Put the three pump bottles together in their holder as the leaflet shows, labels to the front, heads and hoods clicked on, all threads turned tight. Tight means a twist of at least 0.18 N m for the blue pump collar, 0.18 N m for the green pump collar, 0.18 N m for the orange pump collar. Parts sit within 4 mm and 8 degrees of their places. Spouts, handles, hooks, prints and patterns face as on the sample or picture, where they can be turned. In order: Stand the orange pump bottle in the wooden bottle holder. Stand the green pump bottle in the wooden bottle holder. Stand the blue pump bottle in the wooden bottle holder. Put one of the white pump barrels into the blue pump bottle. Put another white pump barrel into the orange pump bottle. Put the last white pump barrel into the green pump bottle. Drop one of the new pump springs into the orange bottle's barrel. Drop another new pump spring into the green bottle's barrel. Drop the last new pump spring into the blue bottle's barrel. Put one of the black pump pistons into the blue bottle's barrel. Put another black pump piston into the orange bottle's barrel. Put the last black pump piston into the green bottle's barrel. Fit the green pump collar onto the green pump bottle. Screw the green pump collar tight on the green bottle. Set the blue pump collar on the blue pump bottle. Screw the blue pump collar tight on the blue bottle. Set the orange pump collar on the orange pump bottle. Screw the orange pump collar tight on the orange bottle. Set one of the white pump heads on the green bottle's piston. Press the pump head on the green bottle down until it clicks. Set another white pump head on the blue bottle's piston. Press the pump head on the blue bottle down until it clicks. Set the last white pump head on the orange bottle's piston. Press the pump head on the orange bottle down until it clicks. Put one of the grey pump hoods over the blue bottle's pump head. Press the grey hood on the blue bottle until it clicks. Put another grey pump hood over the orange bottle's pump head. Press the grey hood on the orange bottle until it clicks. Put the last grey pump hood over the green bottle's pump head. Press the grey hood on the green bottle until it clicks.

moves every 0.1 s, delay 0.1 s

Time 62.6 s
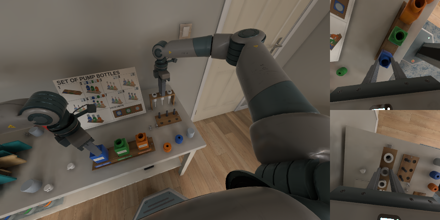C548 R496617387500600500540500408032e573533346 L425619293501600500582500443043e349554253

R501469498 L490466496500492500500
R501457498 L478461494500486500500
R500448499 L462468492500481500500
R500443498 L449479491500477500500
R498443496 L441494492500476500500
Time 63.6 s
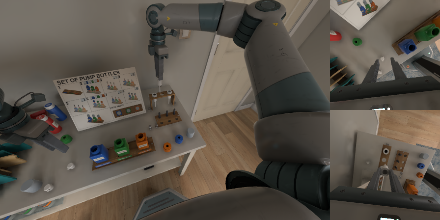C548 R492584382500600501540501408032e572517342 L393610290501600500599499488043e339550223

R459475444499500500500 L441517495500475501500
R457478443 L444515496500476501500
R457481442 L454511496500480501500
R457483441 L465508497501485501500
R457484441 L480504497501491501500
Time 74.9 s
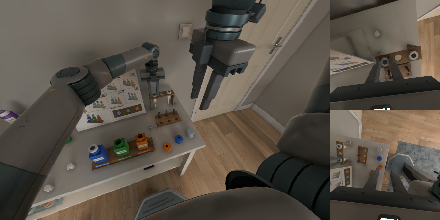C548 R527559305500600500536500407042e611496315 L483618383500600500597500523032e435550310

L499491496501500500495
L499482496
L500468496
L500456496
L500447496
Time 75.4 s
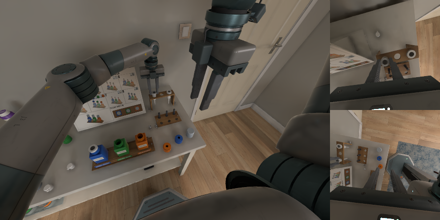C548 R527559305500600500536500407042e611496315 L483612383500600500597500523032e434547309

L500442496
L499441493499500500500
L499443487
L497449473
L495455457
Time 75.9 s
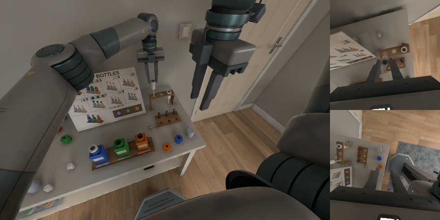C548 R527559305500600500536500407042e611496315 L483589382500600500597500523032e436534308

L492463443
L491468434e457486489
L491474428e455482485
L492477425e458483484
L492480423e461486484
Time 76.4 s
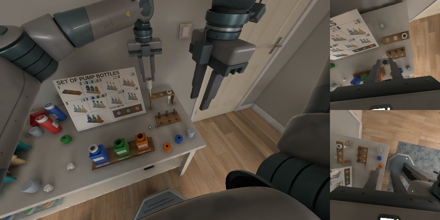C548 R527559305500600500536500407042e611496315 L480576360500600501597500523032e419525304

L491482423
L490485423
L489488422
L488495422
L488502422
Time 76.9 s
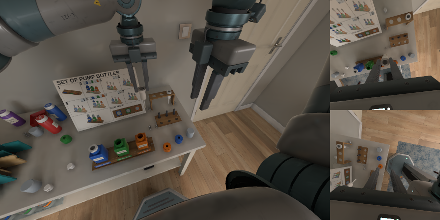C548 R527559306500600500536500407042e611497315 L476569329500600501597500523032e400516294

L488513429e469509487
L488524438
L491534456
L494540475
L497539490
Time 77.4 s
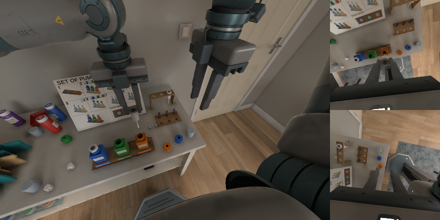C548 R527559306500600500536500407042e611497316 L472576309500600500597500523032e392517290

L499535498
L500524501
hold
hold
hold
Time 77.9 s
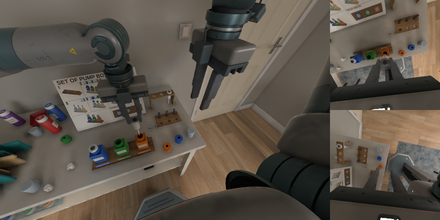C548 R527559306500600500536500407042e611497315 L472586308500600499597500523032e390525292

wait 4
L500501497
L499501497
hold
hold
hold
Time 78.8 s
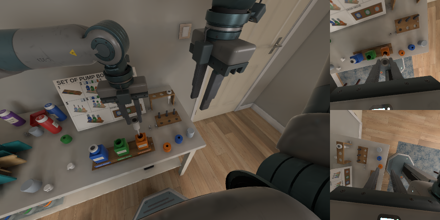C548 R527559306500600500536500407042e611497315 L471587308500600499597500523032e390525292

hold
L501503499
L502508500501500500500
L502519500
L502530500e495525504
L501538499
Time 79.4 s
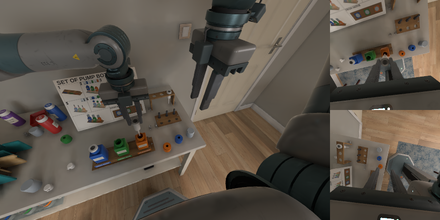C548 R527559306500600500536500407042e611497316 L472590308500600500597500523032e390527292

L501540499
L501537498
L500533498
L500529498
L500528498
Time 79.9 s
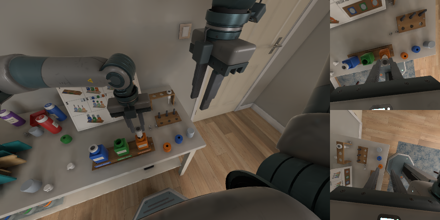C548 R527559306500600500536500407042e611497315 L472604309500600500597500523032e390536294

L500527498
L501526498
L501521498
L501517498
hold
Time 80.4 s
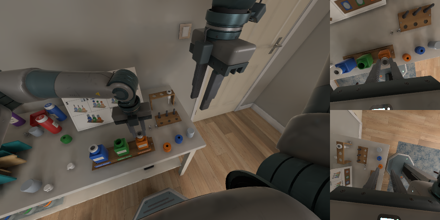C548 R527559306500600500536500407042e611497315 L472614309500600500597500523032e389543295

hold
L500502498
hold
L500501498
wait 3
R499500498500500500514 L500501498500500500510
hold
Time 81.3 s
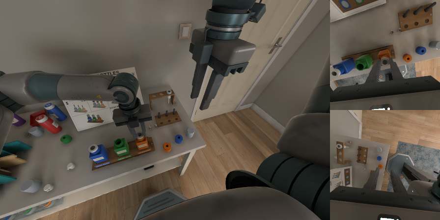C548 R527559306500600500536500407042e611497315 L472615309500600500597500523032e389545295

hold
hold
R497502502 L500494498
R495506512 L498484499500499500500
R491512526 L489473499500498500500
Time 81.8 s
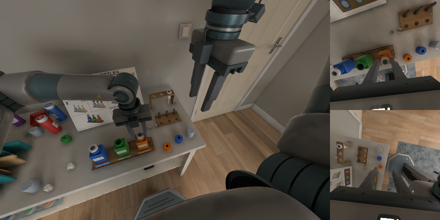C548 R527559306500600500536500407056e611497316 L472615308500600500597500523042e389545295

R487517541e484521525 L475466500500496500500
R483522552e480524528 L458466500500495500500
R481524559e477525529 L442472500500493500500e449490461
R480526562e475526530 L433480499500492500500e445496453
R480527563501499500500e474526529 L428487497500492500500
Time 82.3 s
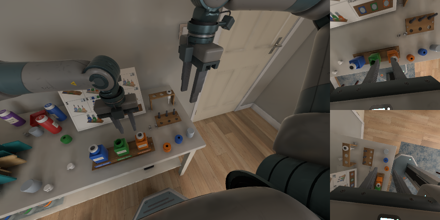C548 R521566324500600499536499407056e608503322 L458603309500600500596500529042e380538288

R481529564e470526529 L426492496500492500500
R481530564e468526529 L426496496500491500500
R481530564e466526528 L425498496500491500500
R481530564e463526528 L425500496500491501500
R482530564501499500500e461526527 L425502496500490501500
